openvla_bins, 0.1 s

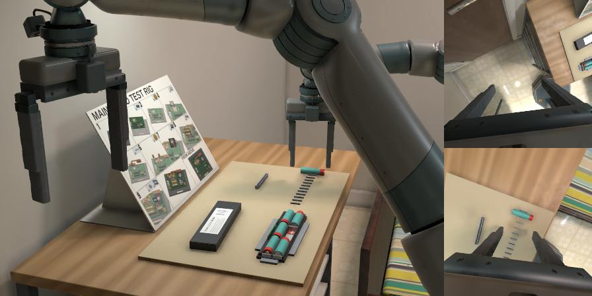R 231 36 1584, 1 95 31, 99 3 -14, 81. L -189 38 819, 2 95 31, 59 -26 76, 128. Base. Camera 599, -1 -95 -32

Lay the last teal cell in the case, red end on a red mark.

131 126 135 129 134 130 161 128 128 128 128 128 128 255 128 128 128
